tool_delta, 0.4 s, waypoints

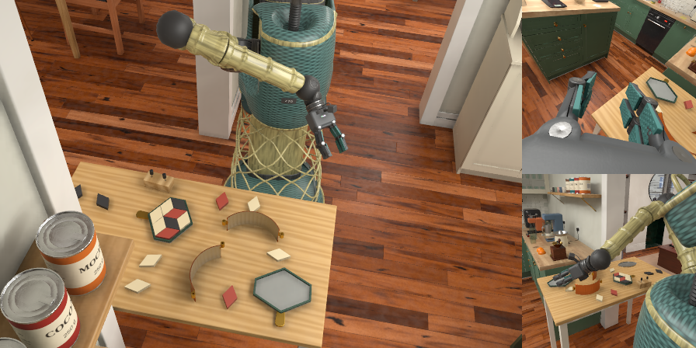R 318 1308 1270, 42 53 -74, -88 5 -46, 52. Camera 2456, 4 75 66, 100 -5 0

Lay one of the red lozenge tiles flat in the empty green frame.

R443635513456490528500
